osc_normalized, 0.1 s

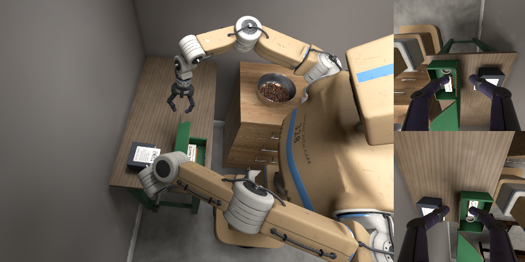R 526 -235 1075, 8 21 -98, -100 0 -8, 38, tips 0 -28 146, 0 27 147. L 538 108 1076, 0 -21 -98, 100 0 0, 38, tips 0 28 146, 0 -27 147. Base. Camera 430 305 1856, 2 -49 -87, -100 -9 3

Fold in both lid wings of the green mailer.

[-0.002, 0.004, -0.032, 0.000, 0.000, 0.000, 0.44, 0.000, 0.013, 0.004, 0.000, -0.019, 0.000, -0.008, -0.011, -0.035, -0.004, -0.020, 0.000, 0.42, 0.000, -0.016, 0.004, 0.000, 0.017, 0.000, 0.000, 0.000, 0.000]
